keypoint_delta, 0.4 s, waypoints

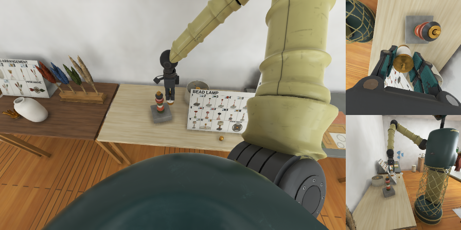R -15 622 585, 1 100 -1, 3 1 100, 40. Base. Head -30 55. Camera 917, 0 82 57, 100 0 0

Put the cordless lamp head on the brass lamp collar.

R463460556522500513475500491 E501500
